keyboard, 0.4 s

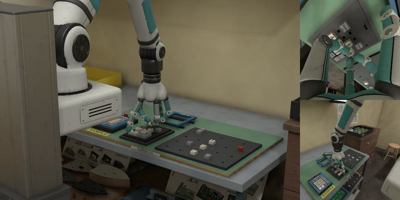R 8 580 1627, 0 100 0, 79 0 -62, 15, tips 0 -15 133, 90 -29 145, 9 13 133, -9 13 134, -90 -29 145. Base. Camera 640, 0 29 96, 100 0 0

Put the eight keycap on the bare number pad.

> a16 f7 w13 x15
